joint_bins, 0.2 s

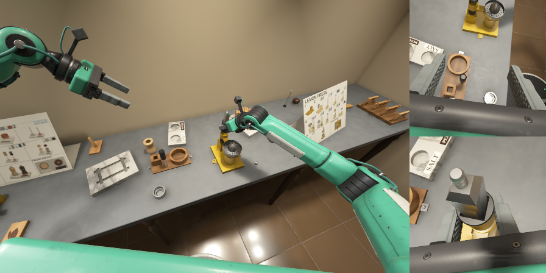R joints 57 29 -63 93 -127 54 12, 715 -38 188, 52 50 -69, 70 -72 0, 37. L joints 130 76 -115 115 -54 58 -31, 529 290 447, 30 -65 -70, -90 -43 1, 81. Torso joints 728. Base. Camera 136 9 701, 69 6 -72, 9 -100 0

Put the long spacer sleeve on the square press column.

125 127 127 126 126 124 127 62 128 128 128 128 128 128 128 188 128 128 128 128
